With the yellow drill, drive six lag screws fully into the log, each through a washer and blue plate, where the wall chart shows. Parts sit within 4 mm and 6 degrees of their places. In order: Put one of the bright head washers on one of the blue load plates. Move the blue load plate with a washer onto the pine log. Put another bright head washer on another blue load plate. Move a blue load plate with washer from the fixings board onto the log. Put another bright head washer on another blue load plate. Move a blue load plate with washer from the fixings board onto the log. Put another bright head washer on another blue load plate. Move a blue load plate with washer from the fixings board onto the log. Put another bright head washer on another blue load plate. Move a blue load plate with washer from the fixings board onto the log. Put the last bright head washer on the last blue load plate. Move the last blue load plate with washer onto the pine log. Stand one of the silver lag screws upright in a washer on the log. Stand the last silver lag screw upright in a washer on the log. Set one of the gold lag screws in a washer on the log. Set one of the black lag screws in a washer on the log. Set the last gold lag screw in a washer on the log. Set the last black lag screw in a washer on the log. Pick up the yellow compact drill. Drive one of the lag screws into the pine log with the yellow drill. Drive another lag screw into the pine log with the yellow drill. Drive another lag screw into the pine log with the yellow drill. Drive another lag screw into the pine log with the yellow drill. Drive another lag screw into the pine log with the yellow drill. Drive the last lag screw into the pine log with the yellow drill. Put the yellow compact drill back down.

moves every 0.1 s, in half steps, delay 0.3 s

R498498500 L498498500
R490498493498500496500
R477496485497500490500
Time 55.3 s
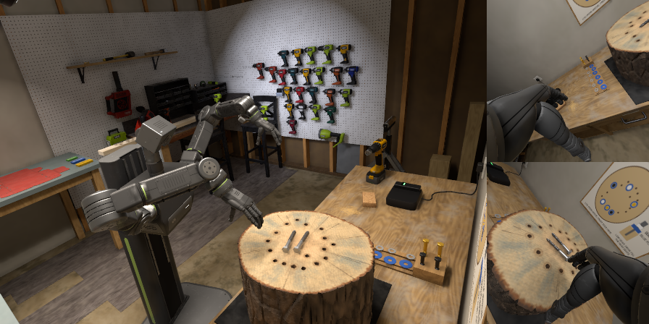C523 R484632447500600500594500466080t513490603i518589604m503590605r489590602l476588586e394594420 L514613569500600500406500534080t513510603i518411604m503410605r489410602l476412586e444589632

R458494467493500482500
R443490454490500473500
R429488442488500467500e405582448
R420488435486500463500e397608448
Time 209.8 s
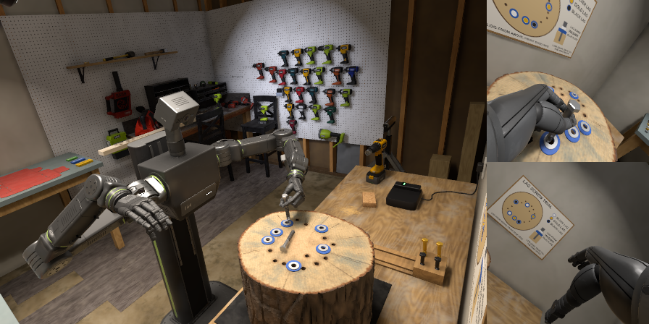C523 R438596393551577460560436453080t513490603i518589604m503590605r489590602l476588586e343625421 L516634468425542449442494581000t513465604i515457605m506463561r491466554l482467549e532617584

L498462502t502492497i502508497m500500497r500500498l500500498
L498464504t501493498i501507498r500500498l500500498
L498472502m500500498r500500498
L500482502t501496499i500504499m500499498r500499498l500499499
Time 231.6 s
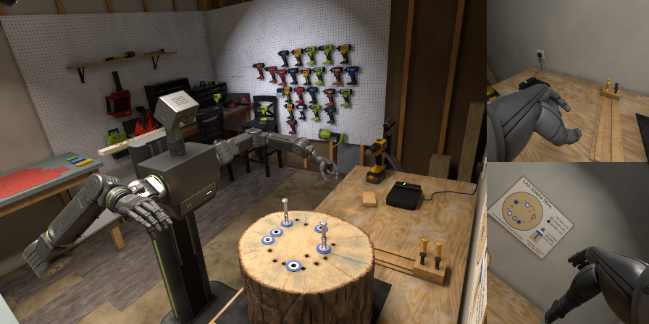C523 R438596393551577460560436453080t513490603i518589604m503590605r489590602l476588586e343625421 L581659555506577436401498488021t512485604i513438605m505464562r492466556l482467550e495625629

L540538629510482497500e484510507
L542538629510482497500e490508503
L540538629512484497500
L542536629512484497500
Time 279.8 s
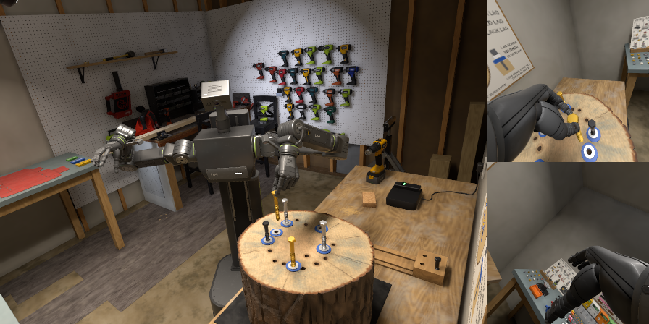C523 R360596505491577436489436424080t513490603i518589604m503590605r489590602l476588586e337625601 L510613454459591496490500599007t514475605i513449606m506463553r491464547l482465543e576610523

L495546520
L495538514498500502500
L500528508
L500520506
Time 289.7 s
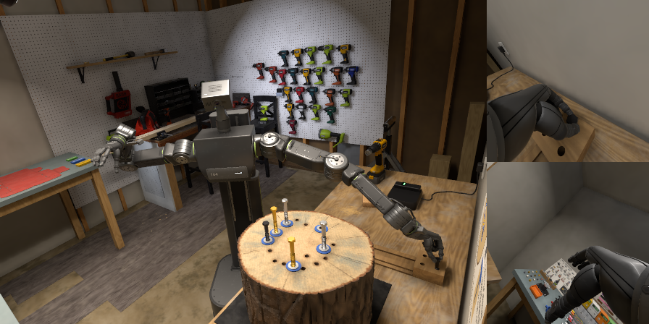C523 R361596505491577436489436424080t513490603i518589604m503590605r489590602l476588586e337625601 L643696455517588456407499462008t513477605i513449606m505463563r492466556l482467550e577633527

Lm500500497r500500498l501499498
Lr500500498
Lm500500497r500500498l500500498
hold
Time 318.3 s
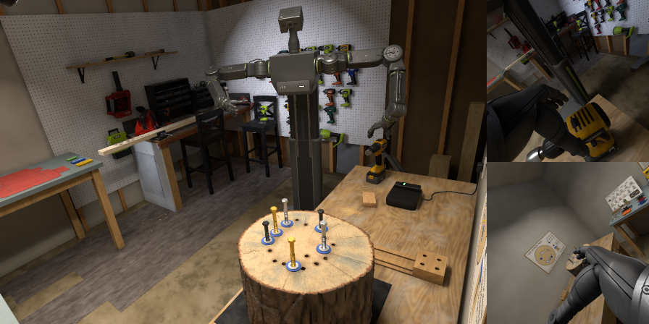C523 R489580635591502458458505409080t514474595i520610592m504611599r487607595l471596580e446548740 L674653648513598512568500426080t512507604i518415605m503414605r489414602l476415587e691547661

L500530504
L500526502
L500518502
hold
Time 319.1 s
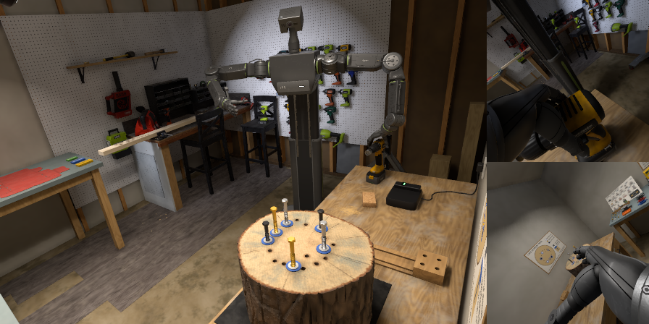C523 R489580635591502458458505409080t514474595i520610592m504611599r487607595l471596580e446548740 L674664648513598512567500426080t512507604i518415605m503414605r489414602l476415587e687554652

hold
Lt500494500i500505500m500505500r500505500
Lt500494500i500505500m500505500r500505500
Lt500494500i500505500m500505500r500505500
Lt500494500i500505500m500505500r500505500
Lt500494500i500505500m500505500r500505500
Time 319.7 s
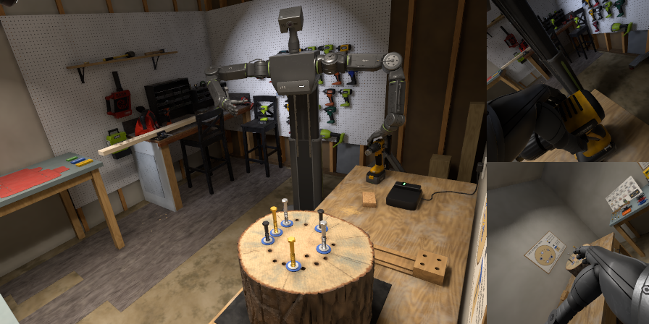C523 R489580635591502458458505409080t514474595i520610592m504611599r487607595l471596580e446548740 L674664648513598512567500426068t513500604i518421605m503419605r490419602l476416588e687554652

Lt500494500i500505500m500505500r500505500
Lt500495500i500505500m500505500r500505500
Lt500500501i500505500m500505500r500505500l500497499
Lt500501500i500501500m500505500r500505500
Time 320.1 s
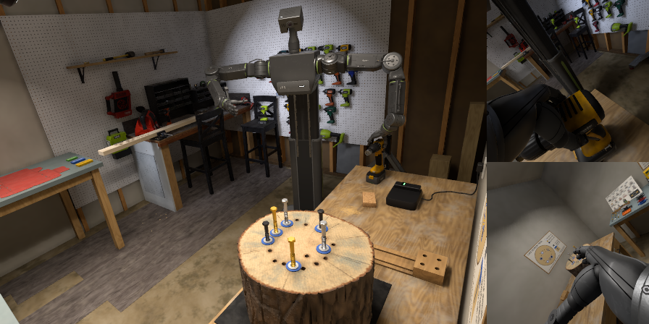C523 R489580635591502458458505409080t514474595i520610592m504611599r487607595l471596580e446548740 L674664648513598512567500426054t513493604i518427605m503425605r490425602l476416588e687554652

Lt500499500m500499500r500505500
Lt501484499i500506500m500502500r500501500l500501501
Lt502471495i500513499m500505499r500502500l500502501
Lt503463490i500518497m500509498r500504499
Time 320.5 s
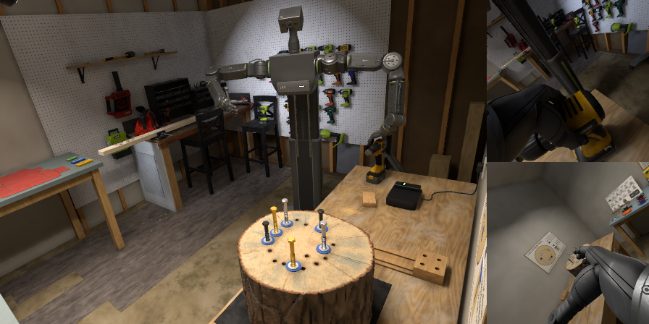C523 R489580635591502458458505409080t514474595i520610592m504611599r487607595l471596580e446548740 L674664649513598512567500426051t512494605i518430605m503430605r490430602l476415587e687554652

Lt503465491i499518497m500509498
Lt503466490i499520496m500511498
hold
Li500520497
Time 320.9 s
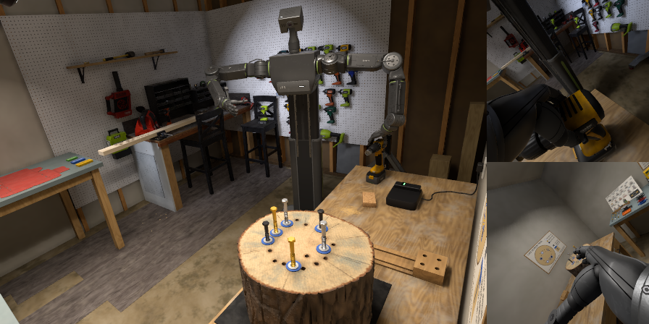C523 R489580635591502458458505409080t514474595i520610592m504611599r487607595l471596580e446548740 L674664648513598512567500426047t513490605i517430605m503430605r489429602l477417588e687554652

Lt503465490
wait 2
L500478502
L500454502
L500420502
L494392504
L474382498500496500500e529446580
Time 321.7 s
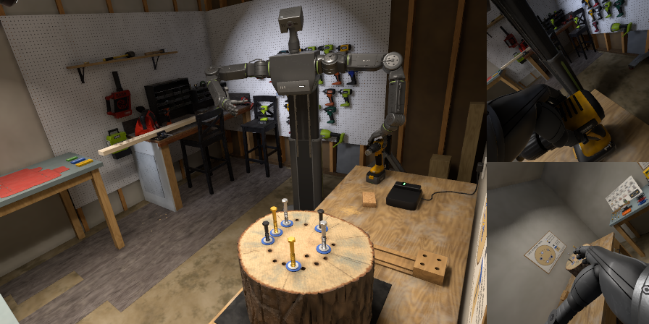C523 R489580635591502458458505409080t514474595i520610592m504611599r487607595l471596580e446548740 L674663648513598512567500426047t512490605i518430605m503430605r489430602l477417588e687554653

L450364491500492500500
L425382481500488502500
L405406474500484502500
L394430471500482502500
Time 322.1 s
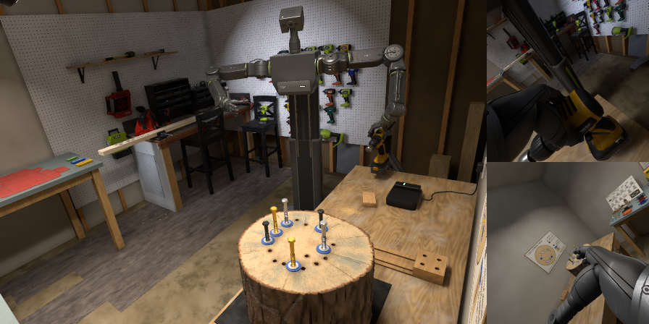C523 R489579635591502458458505409080t514474595i520610592m504611599r487607595l471596580e446548740 L673648648514598512568500427047t513490605i518430605m503430606r489430602l477417588e691546662

L390438471500480500500
L387440473500478500500t501465490r501505500
L387442475500478500500
L387440475500478502500
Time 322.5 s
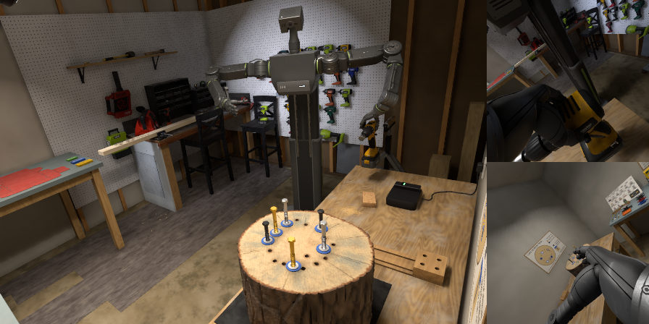C523 R489580634591502458458505409080t514474595i520610592m504611599r487607595l471596580e446548740 L655633642512598513575499434047t513490605i518430606m503430606r489430602l477417588e692542668

L385440473500478502500
L386438471500480502500
L386438471500480502500
L388438471500480502500
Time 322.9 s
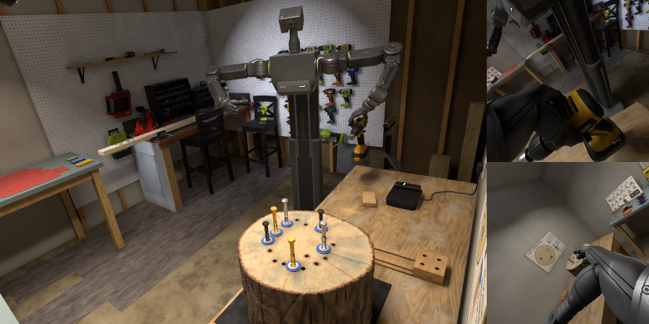C523 R489580635591502458458505409080t514474595i520610592m504611599r487607595l471596580e446548740 L637625637511598514583499444047t512490605i518430606m503430606r490430602l477417588e691544663

L387438473500478502500
L387436473500478502500
L385436473500478502500
L386436471498478502500
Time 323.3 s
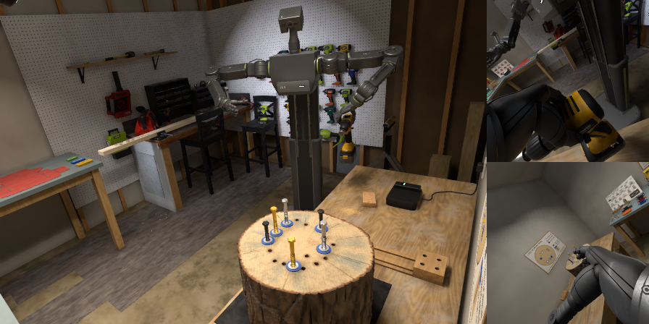C523 R489580634591502458458505409080t514474595i520610592m504611599r487607595l471596580e446548740 L619617631509598516588499453047t512490605i518430606m503430606r490430602l477417588e688548654

L386436471498480502500
L386436471498480502500e445514424
L388436471498480502500e437508424
L387436473500478502500e432504426
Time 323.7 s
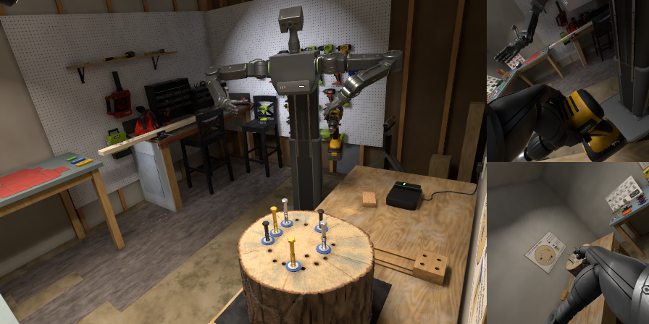C523 R489580635591502458458505409080t514474595i520610592m504611599r487607595l471596580e446548740 L603609626508598517593499463047t512490605i518430606m503430606r490430602l477417588e684551646

L387436473500478502500e428496427
L387436473498478502500e418496429
L388434471498478502500e414492433
L388434471498478502500e408486436
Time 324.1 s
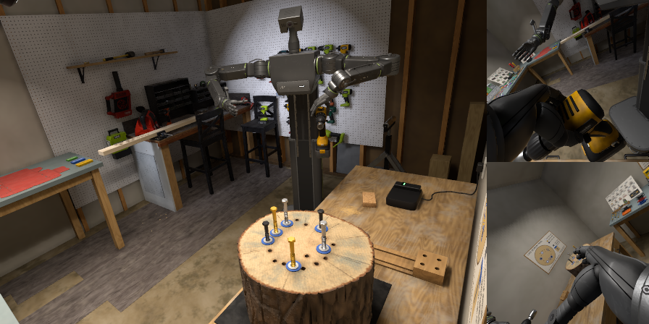C523 R489580635591502458458505409080t514474595i520610592m504611599r487607595l471596580e446548740 L585601621506598518597499474047t512490605i518430606m503430606r490430602l477417588e674553634

L388434471498480502500e409482442
L388434471498480502500e403474446
R504498504 L388432471498480502500e399472452
R520502497498496500500 L390430471498478502500e400470460
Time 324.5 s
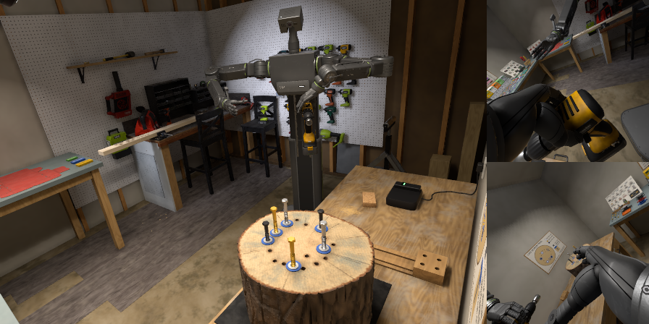C523 R489580635591502458458505409080t514474595i520610592m504611599r487607595l471596580e446548741 L566592615504598518599499486047t512490605i518430606m503430606r490430602l477417588e661552622

R543508485498490500500e493510457 L391428473498480504500e398466466
R570518468498484500500 L397426474498480504500e401464474
R593524458500480500500 L405426474498482504500e411458483
R605526450500478500500 L425432479498484502500
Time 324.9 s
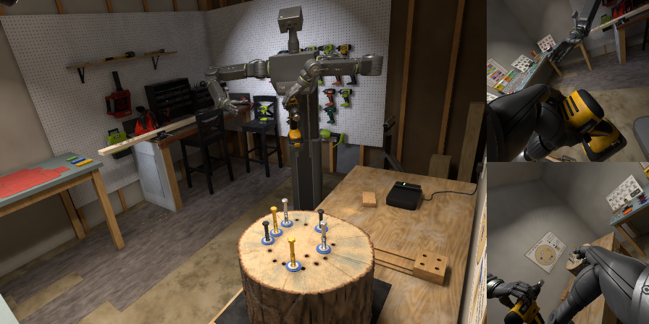C523 R491580634592502460460505408080t514474595i520610592m504611599r488607595l471596580e446548738 L546582609502598519600498499047t512490605i518430606m503430606r490430602l477417588e641547612

R607526452500478500500 L447442485498488502500
R593520462500480500500 L470456494
R574514472500484500500 L488470499
R547508485
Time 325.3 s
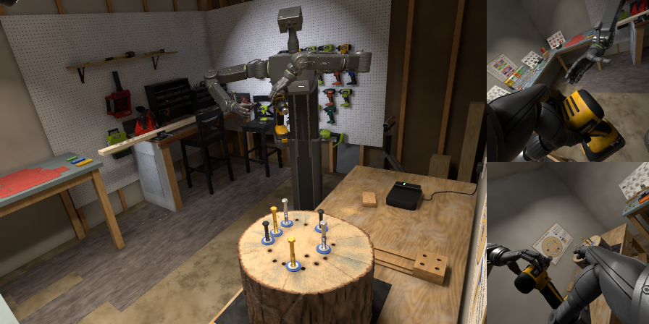C523 R506585626596501472472505404080t514474595i520610592m504611599r488607595l471596580e446552722 L532573605500598519600499508047t512490605i518430606m503430606r490430602l477417588e628542610

hold
hold
hold
hold
